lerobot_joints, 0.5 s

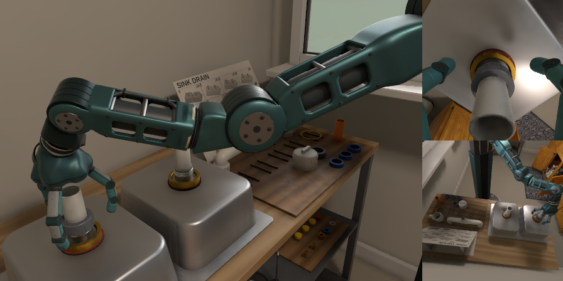R joints -8 58 48 -23 -74 -144, 708 40 170, 0 -1 -100, -88 47 -1, 110, tips 0 -63 152, 55 32 152, -55 32 152. Torso joints 612. Base. Camera 431 532 553, 3 -90 -43, -100 -2 -4
{"j1.pos": -7.6, "j2.pos": 58.5, "j3.pos": 48.2, "j4.pos": -23.4, "j5.pos": -73.5, "j6.pos": -144.4, "grip.pos": 75, "thumb_x.pos": 0.0, "thumb_y.pos": -63.5, "thumb_z.pos": 152.4, "index_x.pos": 55.1, "index_y.pos": 31.8, "index_z.pos": 152.5, "middle_x.pos": -55.0, "middle_y.pos": 31.8, "middle_z.pos": 152.4, "t1.pos": 612.4, "forward.pos": 0.0, "left.pos": 0.0, "turn_left.pos": 0.0}

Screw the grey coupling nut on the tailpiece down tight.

{"j1.pos": -5.7, "j2.pos": 56.7, "j3.pos": 53.2, "j4.pos": -12.7, "j5.pos": -71.7, "j6.pos": -160.9, "grip.pos": 76, "thumb_x.pos": 0.0, "thumb_y.pos": -63.9, "thumb_z.pos": 152.3, "index_x.pos": 56.0, "index_y.pos": 31.8, "index_z.pos": 152.3, "middle_x.pos": -55.9, "middle_y.pos": 31.8, "middle_z.pos": 152.3, "t1.pos": 612.4, "forward.pos": 0.1, "left.pos": 0.0, "turn_left.pos": 0.0}
